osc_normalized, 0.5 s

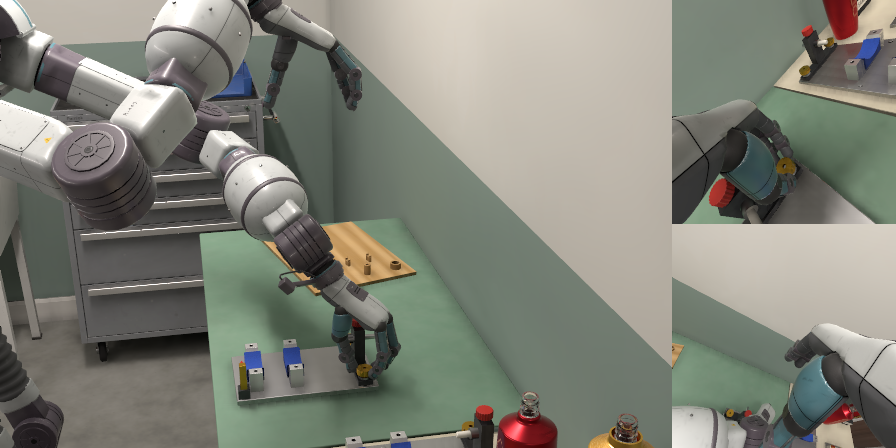R 701 -123 522, 0 0 -100, 100 0 0, 119, tips 21 -14 152, 30 130 154, 6 130 155. L 785 -226 46, 1 1 -100, -95 32 0, 21, tips 22 -38 153, 34 -81 154, 8 -78 154. Camera 699 -1644 892, 3 93 -37, 100 -3 -2

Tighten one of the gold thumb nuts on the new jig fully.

[-0.001, -0.001, 0.000, 0.000, 0.000, 0.000, -1.00, 0.000, 0.000, 0.000, 0.000, 0.000, 0.000, 0.000, 0.000, 0.000, -0.001, -0.001, 0.000, 0.000, 0.000, 0.000, 0.30, -0.002, 0.074, 0.002, -0.003, -0.056, -0.001, 0.005, -0.075, 0.001]
